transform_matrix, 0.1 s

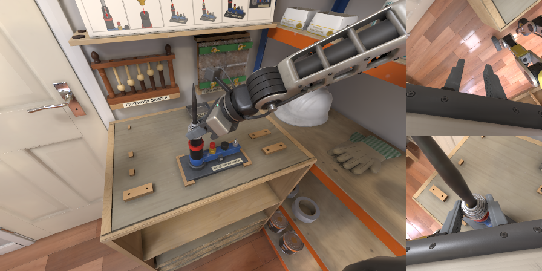R 440 -70 179, 40 58 -71, 82 -58 -1, 41. L 311 309 239, 0 0 -100, -71 -70 0, 35. Base. Head -13 44. Camera 120 -19 468, 70 -16 -69, -23 -97 0
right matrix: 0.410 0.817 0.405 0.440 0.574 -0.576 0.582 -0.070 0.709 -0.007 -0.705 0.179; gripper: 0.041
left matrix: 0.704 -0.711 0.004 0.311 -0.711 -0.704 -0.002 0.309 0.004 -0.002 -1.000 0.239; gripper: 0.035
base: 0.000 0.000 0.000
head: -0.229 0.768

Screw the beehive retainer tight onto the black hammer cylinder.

right matrix: 0.450 0.781 0.433 0.438 0.546 -0.625 0.558 -0.071 0.706 -0.015 -0.708 0.178; gripper: 0.031
left matrix: 0.704 -0.711 0.004 0.310 -0.711 -0.704 -0.001 0.309 0.004 -0.002 -1.000 0.239
